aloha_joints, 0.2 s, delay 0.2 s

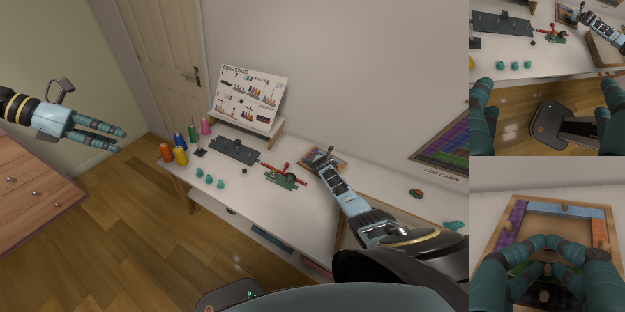R joints 12 37 0 59 -9 -40 153, 520 -653 57, 47 -65 -60, -81 -58 0, 0, tips 19 -8 130, 19 6 130, -19 13 131, -19 -11 131. L joints 74 51 -49 84 -63 90 -109, 523 175 435, 2 -74 -68, -82 -40 41, 112, tips 19 66 131, 19 -66 131, -19 -66 131, -19 66 131. Torso joints 779. Base. Camera 130 -25 699, 65 -21 -73, -31 -95 0
[1.296, 0.889, -0.857, 1.473, -1.108, 1.565, -1.894, 1.00, 0.019, 0.066, 0.131, 0.019, -0.066, 0.131, -0.019, -0.066, 0.131, -0.019, 0.066, 0.131, 0.210, 0.650, -0.005, 1.034, -0.164, -0.698, 2.668, 0.00, 0.019, -0.008, 0.130, 0.019, 0.006, 0.130, -0.019, 0.013, 0.131, -0.019, -0.011, 0.131, 0.779, 0.000, 0.000, 0.000]

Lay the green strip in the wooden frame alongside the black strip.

[1.296, 0.890, -0.857, 1.473, -1.108, 1.566, -1.894, 1.00, 0.019, 0.066, 0.131, 0.019, -0.066, 0.131, -0.019, -0.066, 0.131, -0.019, 0.066, 0.131, 0.217, 0.631, -0.003, 1.004, -0.195, -0.674, 2.683, 0.00, 0.019, -0.006, 0.130, 0.019, 0.002, 0.129, -0.019, 0.008, 0.129, -0.019, -0.006, 0.129, 0.779, 0.000, 0.000, 0.000]
